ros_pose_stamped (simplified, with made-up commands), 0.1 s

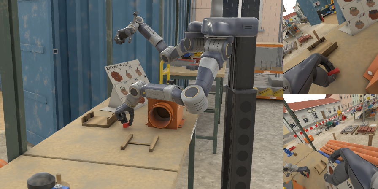R 471 -409 401, -7 82 -57, 100 9 0, 44, tips 15 17 124, 23 76 126, 6 76 125, -10 40 66, -21 39 60. L 478 54 29, -17 -20 -96, -76 65 0, 10, tips 15 -33 124, 23 -58 125, 6 -58 125, -10 -40 60, -21 -40 55. Base. Camera 572 1748 544, -9 -97 -21, -100 10 0
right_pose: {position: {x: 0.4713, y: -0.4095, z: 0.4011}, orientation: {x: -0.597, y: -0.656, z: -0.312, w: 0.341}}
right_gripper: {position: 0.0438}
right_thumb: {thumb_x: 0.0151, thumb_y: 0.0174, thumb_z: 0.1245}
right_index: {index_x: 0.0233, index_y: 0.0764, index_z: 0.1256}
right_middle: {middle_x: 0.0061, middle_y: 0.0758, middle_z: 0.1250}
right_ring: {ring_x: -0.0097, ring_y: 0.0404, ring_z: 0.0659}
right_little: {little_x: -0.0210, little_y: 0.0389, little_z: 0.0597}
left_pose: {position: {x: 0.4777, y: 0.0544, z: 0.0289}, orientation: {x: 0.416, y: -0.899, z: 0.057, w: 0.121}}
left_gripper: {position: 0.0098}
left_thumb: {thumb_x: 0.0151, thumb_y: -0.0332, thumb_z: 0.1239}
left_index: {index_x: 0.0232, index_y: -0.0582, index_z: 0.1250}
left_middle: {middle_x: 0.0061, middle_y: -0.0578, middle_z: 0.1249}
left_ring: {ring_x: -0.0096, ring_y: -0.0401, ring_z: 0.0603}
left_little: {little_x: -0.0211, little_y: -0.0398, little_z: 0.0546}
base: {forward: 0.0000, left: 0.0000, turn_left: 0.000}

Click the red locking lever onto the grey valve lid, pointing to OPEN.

right_pose: {position: {x: 0.4711, y: -0.4095, z: 0.4012}, orientation: {x: -0.597, y: -0.656, z: -0.312, w: 0.341}}
right_gripper: {position: 0.0432}
right_thumb: {thumb_x: 0.0152, thumb_y: 0.0175, thumb_z: 0.1245}
right_ring: {ring_x: -0.0098, ring_y: 0.0405, ring_z: 0.0652}
right_little: {little_x: -0.0207, little_y: 0.0388, little_z: 0.0597}
left_pose: {position: {x: 0.4768, y: 0.0542, z: 0.0478}, orientation: {x: 0.417, y: -0.899, z: 0.057, w: 0.122}}
left_gripper: {position: 0.0000}
left_thumb: {thumb_x: 0.0159, thumb_y: -0.0434, thumb_z: 0.1211}
left_index: {index_x: 0.0229, index_y: -0.0530, index_z: 0.1234}
left_middle: {middle_x: 0.0055, middle_y: -0.0529, middle_z: 0.1228}
left_ring: {ring_x: -0.0096, ring_y: -0.0406, ring_z: 0.0576}
left_little: {little_x: -0.0209, little_y: -0.0400, little_z: 0.0533}
base: {forward: 0.0001, left: -0.0002, turn_left: 0.000}
